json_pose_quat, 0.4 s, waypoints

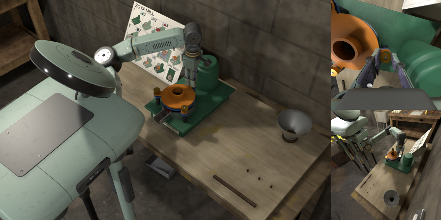R 709 -4 183, 0 1 -100, 100 10 0, 28. Base. Camera -312 -705 1285, 53 45 -72, 61 -79 -5
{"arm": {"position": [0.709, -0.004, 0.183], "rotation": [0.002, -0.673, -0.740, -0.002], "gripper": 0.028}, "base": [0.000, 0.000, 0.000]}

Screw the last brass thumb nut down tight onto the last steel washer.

{"arm": {"position": [0.708, -0.005, 0.182], "rotation": [0.005, -0.939, -0.344, 0.001], "gripper": 0.000}}
